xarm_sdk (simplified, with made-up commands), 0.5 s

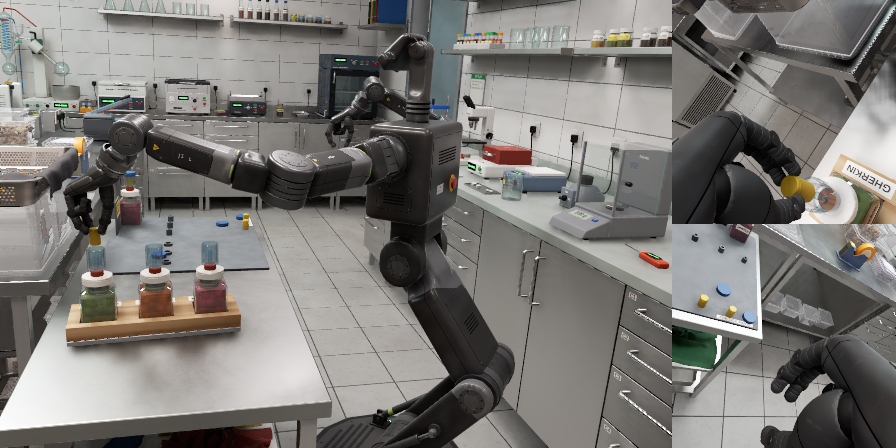R 397 -336 304, 0 0 -100, 97 25 0, 30, tips 15 25 125, 24 69 126, 6 69 125, -10 40 66, -21 39 60. L 402 722 236, -2 1 -100, -96 -27 2, 14, tips 15 -31 125, 25 -60 126, 7 -60 126, -10 -41 61, -22 -40 55. Base. Camera -565 1532 585, 44 -86 -26, -88 -47 5
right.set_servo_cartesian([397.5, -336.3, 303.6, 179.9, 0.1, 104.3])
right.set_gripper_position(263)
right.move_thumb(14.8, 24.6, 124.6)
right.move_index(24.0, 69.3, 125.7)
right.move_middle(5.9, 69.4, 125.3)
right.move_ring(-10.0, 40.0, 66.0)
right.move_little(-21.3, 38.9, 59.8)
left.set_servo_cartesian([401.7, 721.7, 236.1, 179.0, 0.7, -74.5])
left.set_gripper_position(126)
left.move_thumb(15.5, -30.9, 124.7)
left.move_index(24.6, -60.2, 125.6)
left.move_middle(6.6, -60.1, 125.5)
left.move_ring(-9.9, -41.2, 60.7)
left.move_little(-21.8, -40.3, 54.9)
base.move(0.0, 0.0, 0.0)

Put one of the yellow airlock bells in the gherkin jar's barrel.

right.set_servo_cartesian([397.3, -336.2, 303.7, 179.9, 0.0, 104.3])
right.set_gripper_position(267)
right.move_thumb(15.0, 24.3, 125.0)
right.move_index(24.0, 69.4, 125.7)
right.move_middle(5.8, 69.5, 125.4)
right.move_ring(-10.3, 40.8, 65.3)
right.move_little(-21.0, 38.9, 59.9)
left.set_servo_cartesian([401.2, 721.9, 220.6, 179.4, 0.7, -74.4])
left.set_gripper_position(1)
left.move_thumb(16.0, -37.8, 122.9)
left.move_index(23.7, -57.2, 124.8)
left.move_middle(6.2, -57.0, 124.7)
left.move_ring(-9.9, -40.8, 61.0)
left.move_little(-21.5, -40.3, 54.8)
base.move(0.1, -0.2, 0.0)
